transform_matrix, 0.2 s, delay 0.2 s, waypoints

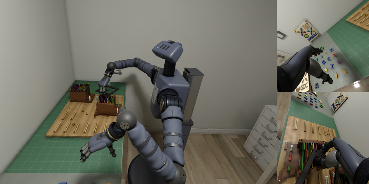R 479 -207 177, -3 -4 -100, 54 84 -5, 18, tips 15 28 124, 24 61 125, 6 61 125, -10 43 56, -22 41 51. L 407 455 246, 0 0 -100, -100 0 0, 96, tips 15 12 123, 21 -106 124, 4 -106 125, -13 -107 122, -28 -104 102. Base. Camera 306 902 784, -7 -88 -46, -100 4 7
right matrix: -0.843 0.538 -0.028 0.479 0.538 0.842 -0.045 -0.207 0.000 -0.053 -0.999 0.177; gripper: 0.018; thumb: 0.015 0.028 0.124; index: 0.024 0.061 0.125; middle: 0.006 0.061 0.125; ring: -0.010 0.043 0.056; little: -0.022 0.041 0.051
left matrix: 0.000 -1.000 -0.001 0.407 -1.000 0.000 0.000 0.455 0.000 0.001 -1.000 0.246; gripper: 0.096; thumb: 0.015 0.012 0.123; index: 0.021 -0.106 0.124; middle: 0.004 -0.106 0.125; ring: -0.013 -0.107 0.122; little: -0.028 -0.104 0.102
base: 0.000 0.000 0.000

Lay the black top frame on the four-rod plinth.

right matrix: -0.994 0.110 -0.005 0.447 0.110 0.993 -0.045 -0.144 0.000 -0.045 -0.999 0.180; gripper: 0.003; thumb: 0.017 0.050 0.117; index: 0.022 0.049 0.121; middle: 0.005 0.051 0.121; little: -0.021 0.041 0.051
left matrix: 0.000 -1.000 0.000 0.407 -1.000 0.000 0.000 0.455 0.000 0.000 -1.000 0.246
